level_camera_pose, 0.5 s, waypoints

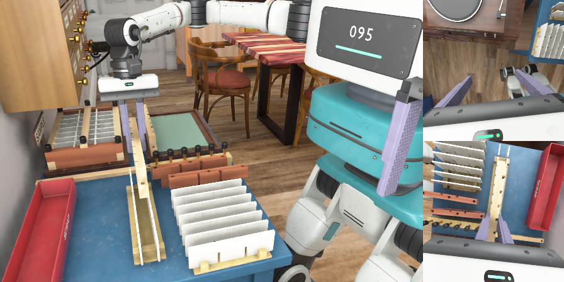R -180 387 705, 5 98 -17, -96 0 -28, 20. L 246 234 270, 0 100 0, -49 0 87, 128. Base. Camera 1263, 0 47 88, 100 0 0
R455597426505598483404500472020 L561558317500600500451500587128 B500500500

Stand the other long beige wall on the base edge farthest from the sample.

R473597471505599484404500472009 L562558317500600500451500587128
